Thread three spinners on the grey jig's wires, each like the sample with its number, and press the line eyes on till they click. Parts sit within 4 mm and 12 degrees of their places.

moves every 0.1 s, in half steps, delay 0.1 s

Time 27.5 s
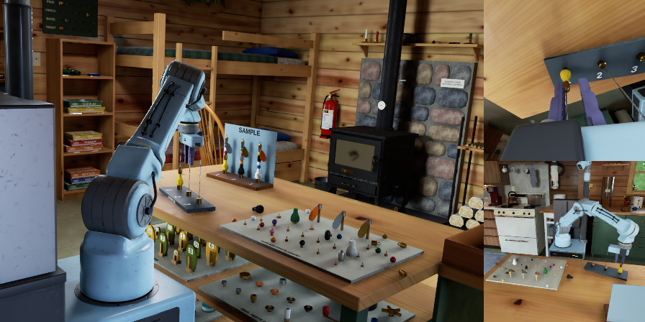C511 R464583654501600500544500410021e465516574

R582494408
R574498405e547446423
R573502400
R572506399
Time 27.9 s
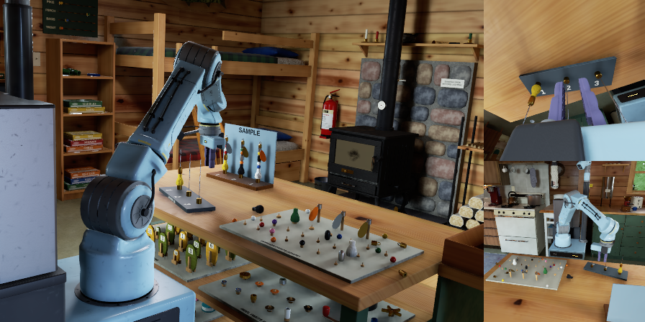C511 R481581635501600500544500410021e475503559

R565508397
R566510395499500502500
R566514395
R563518398
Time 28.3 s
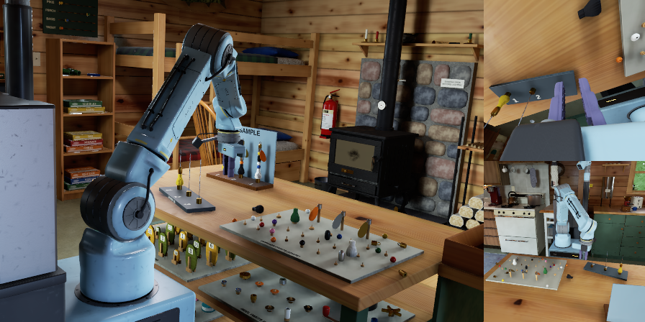C511 R496583613500600500544500410021e481494542

R561522397
R560524398
R556530405e525490450
R549536412
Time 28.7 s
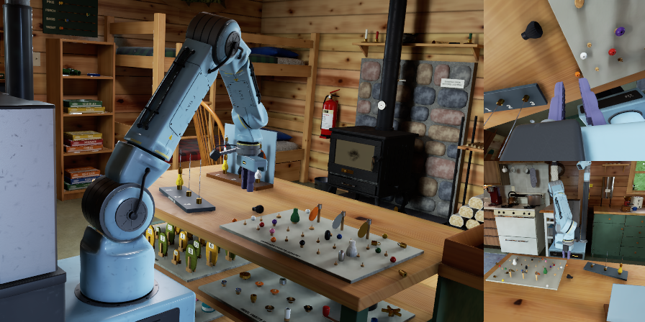C511 R510588591500600500544500410021e484489530

R538540432
R524540454
R513534475
R506522490
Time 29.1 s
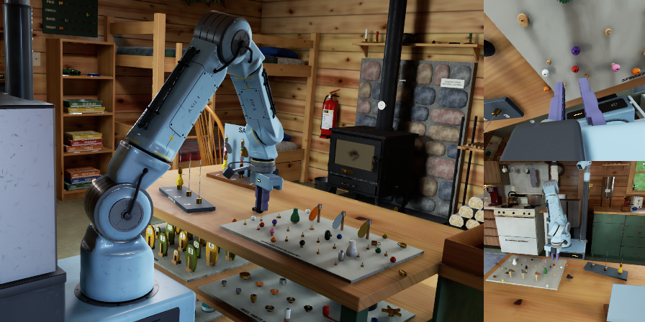C511 R518596575500600500544500410021e490490523

R502512497
hold
hold
hold
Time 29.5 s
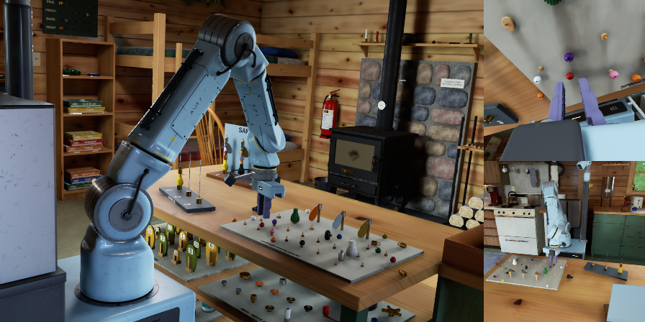C511 R519600574500600500544500410021e491491524

R498506499
R498514496
R498524496
R498530499
R500526500
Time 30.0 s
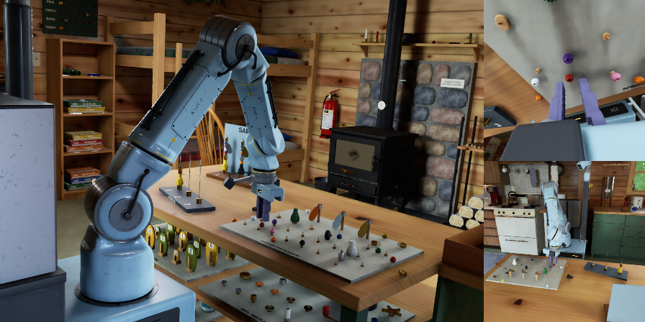C511 R519602573500600500544500410021e492492525

R501514498
hold
hold
R500500500500500500489
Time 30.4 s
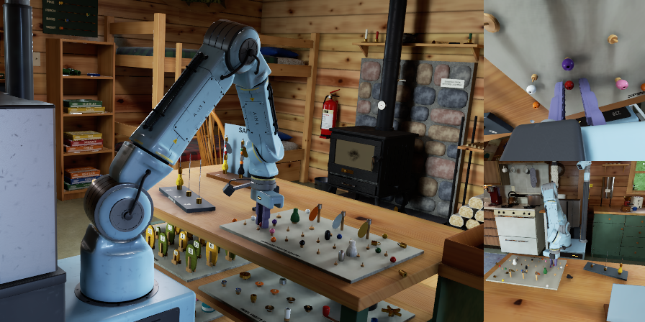C511 R519606573500600500544500410021e494493526

hold
hold
hold
hold
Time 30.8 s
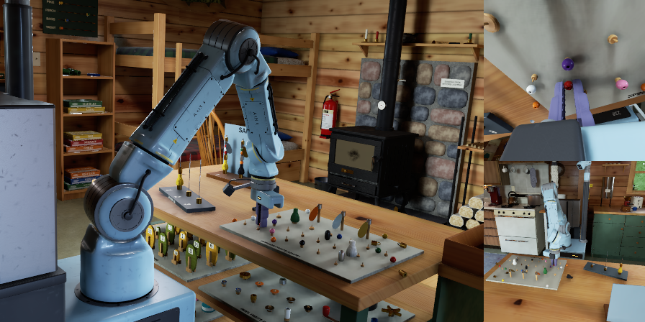C511 R519606573500600500544500410012e494493526

R500500500500500500497
hold
hold
R499482502
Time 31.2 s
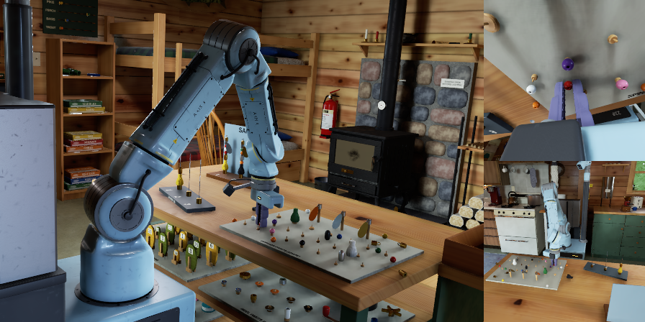C511 R519606573500600500544500410012e494493526

R494464510
R474444533
R453434560
R434430581
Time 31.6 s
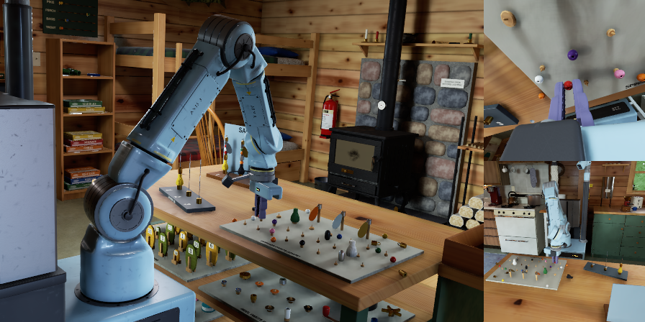C511 R517599576500600500544500410012e490490525

R430438588
R426442595
R424448597e475506539
R423452598
